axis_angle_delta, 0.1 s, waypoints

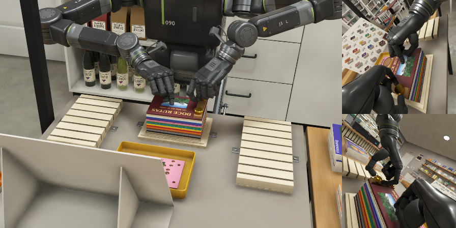R 500 61 884, 36 43 -83, 53 64 56, 0, tips 21 44 80, 17 47 124, 6 43 74, -10 40 66, -23 39 60. L 469 153 884, 1 0 -100, -72 70 -1, 13, tips 18 -27 106, 17 -67 109, 6 -45 62, -10 -43 56, -22 -42 51. Camera 1548 303 1531, -82 -19 -54, -24 97 2

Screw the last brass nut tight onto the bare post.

right position: 0.1 -0.2 -2.3; rotation: -0.57 0.80 -0.19 2.4; thumb: 0.0 0.0 0.0; index: 0.4 -1.7 -0.8; middle: 0.0 0.0 0.0; ring: 0.0 0.0 0.1; little: 0.0 0.1 0.1
left position: 0.1 0.0 -0.1; rotation: -0.14 0.60 0.79 0.6; gripper: 1.9; thumb: -0.1 0.4 0.0; index: 0.0 -0.5 -0.1; middle: 0.0 0.2 1.0; ring: 0.1 0.3 0.6; little: 0.1 0.3 0.6
